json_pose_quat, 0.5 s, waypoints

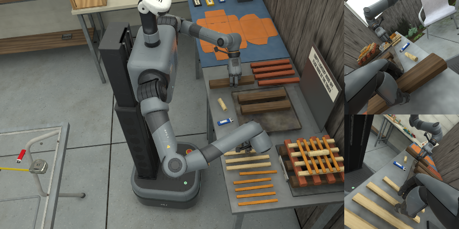R 472 -217 865, 0 0 -100, -21 98 0, 22, tips 17 27 124, 25 66 124, 6 66 125, -13 40 67. L 398 202 873, 1 0 -100, -22 97 0, 41, tips 16 -18 123, 26 -76 125, 6 -76 124, -13 -41 58. Base. Camera 350 -1026 2100, -16 61 -77, 99 14 -9
{"right": {"position": [0.472, -0.217, 0.865], "rotation": [0.000, 0.107, -0.994, 0.001], "gripper": 0.022, "thumb": [0.017, 0.027, 0.124], "index": [0.025, 0.066, 0.124], "middle": [0.006, 0.066, 0.125], "ring": [-0.013, 0.040, 0.067]}, "left": {"position": [0.398, 0.202, 0.873], "rotation": [0.003, -0.113, 0.994, 0.000], "gripper": 0.041, "thumb": [0.016, -0.018, 0.123], "index": [0.026, -0.076, 0.125], "middle": [0.006, -0.076, 0.124], "ring": [-0.013, -0.041, 0.058]}, "base": [0.000, 0.000, 0.000]}

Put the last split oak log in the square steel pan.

{"right": {"position": [0.471, -0.217, 0.866], "gripper": 0.023, "thumb": [0.017, 0.027, 0.123], "index": [0.025, 0.066, 0.125], "ring": [-0.013, 0.040, 0.066]}, "left": {"position": [0.437, 0.154, 0.935], "rotation": [0.003, -0.108, 0.994, -0.001], "gripper": 0.026, "thumb": [0.018, -0.036, 0.120], "index": [0.025, -0.065, 0.123], "middle": [0.006, -0.067, 0.122], "ring": [-0.013, -0.041, 0.057]}}
